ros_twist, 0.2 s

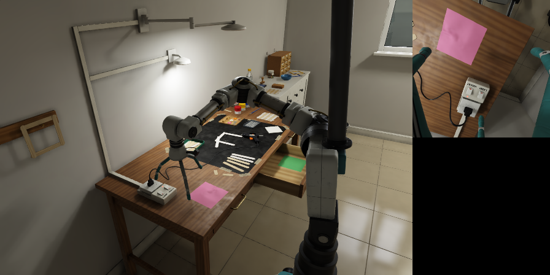R 605 -23 879, -1 -5 -100, 33 94 -5, 175, tips 0 -125 183, 107 62 183, -107 62 182. Base. Camera 100 840 1612, 36 -82 -45, -92 -38 -4

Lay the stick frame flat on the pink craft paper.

twist: {linear: {x: 0.000, y: 0.002, z: 0.001}, angular: {x: 0.00, y: 0.00, z: 0.00}}
gripper: {position: 0.175}
thumb: {thumb_x: 0.000, thumb_y: 0.000, thumb_z: 0.000}
index: {index_x: 0.000, index_y: 0.000, index_z: 0.000}
middle: {middle_x: 0.000, middle_y: 0.000, middle_z: 0.000}
cmd_vel: {linear: {x: 0.130, y: 0.288}, angular: {z: -0.17}}
